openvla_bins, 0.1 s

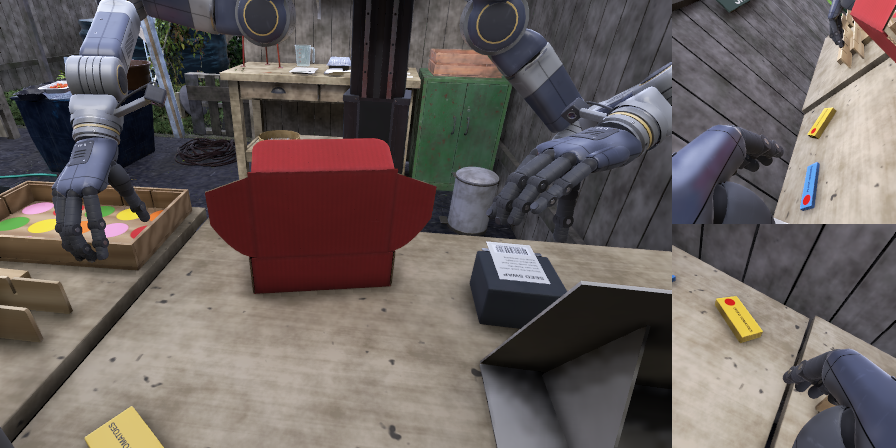R -321 11 575, 20 87 44, -13 47 -87, 96, tips 15 -10 124, 21 103 125, 4 103 125, -13 103 122, -27 99 105. L 242 -2 476, -35 92 20, 87 24 43, 96, tips 15 13 123, 21 -106 124, 4 -107 126, -13 -107 121, -28 -104 102. Base. Camera 445, 2 -87 -49

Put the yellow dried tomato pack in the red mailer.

135 140 116 129 135 136 255 128 128 128 128 128 128 128 128 128 128 128 128 128 128 128 128 128 128 128 128 128 255 128 128 128 128 128 128 128 128 128 128 128 128 128 128 128 128 128 128
